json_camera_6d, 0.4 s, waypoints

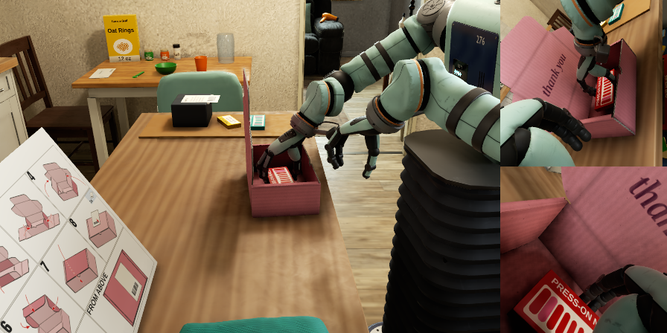R 70 25 1043, 2 90 43, -99 8 -11, 51, tips 12 9 104, 18 72 106, 3 73 106. L 184 0 822, -2 89 46, 72 33 -61, 44, tips 13 -11 104, 18 -68 105, 3 -68 105. Base. Camera 1363, -2 -90 -42
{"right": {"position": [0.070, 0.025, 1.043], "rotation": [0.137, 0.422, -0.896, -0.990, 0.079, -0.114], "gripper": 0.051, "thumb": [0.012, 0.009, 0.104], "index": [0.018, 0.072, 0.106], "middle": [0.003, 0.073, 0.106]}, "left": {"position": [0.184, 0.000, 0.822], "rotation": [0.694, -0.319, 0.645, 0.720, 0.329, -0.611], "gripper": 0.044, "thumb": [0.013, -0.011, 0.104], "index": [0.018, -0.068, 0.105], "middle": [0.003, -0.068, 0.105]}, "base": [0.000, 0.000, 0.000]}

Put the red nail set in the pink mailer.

{"right": {"position": [0.071, 0.042, 1.051], "rotation": [0.136, 0.421, -0.897, -0.990, 0.077, -0.114], "gripper": 0.036, "thumb": [0.012, 0.015, 0.104], "index": [0.018, 0.068, 0.106], "middle": [0.003, 0.071, 0.106]}, "left": {"position": [0.184, 0.001, 0.822], "rotation": [0.694, -0.320, 0.645, 0.720, 0.328, -0.611], "gripper": 0.044, "thumb": [0.012, -0.011, 0.104], "index": [0.018, -0.068, 0.105], "middle": [0.003, -0.067, 0.105]}, "base": [0.000, 0.000, 0.000]}
